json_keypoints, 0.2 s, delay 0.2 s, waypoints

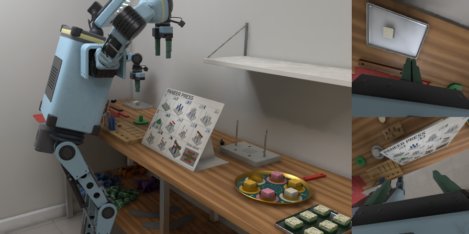R 290 -320 441, 0 0 -100, 0 -100 0, 110. L 443 476 128, 0 0 -100, 25 -97 0, 1. Base. Camera -369 -1890 603, 41 88 -25, 91 -42 2
{"right": {"points": [289.2, -320.6, 561.5, 289.6, -255.4, 441.6, 289.5, -385.4, 441.4]}, "left": {"points": [443.3, 475.9, 248.2, 445.8, 465.5, 128.3, 440.5, 485.9, 128.2]}, "base": [0.0, 0.0, 0.000]}

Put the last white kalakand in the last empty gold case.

{"right": {"points": [289.9, -320.1, 561.4, 290.1, -255.0, 441.5, 290.0, -385.0, 441.4]}, "left": {"points": [460.5, 544.9, 208.9, 468.9, 514.0, 89.0, 452.9, 575.6, 88.9]}, "base": [-0.1, -0.5, 0.000]}
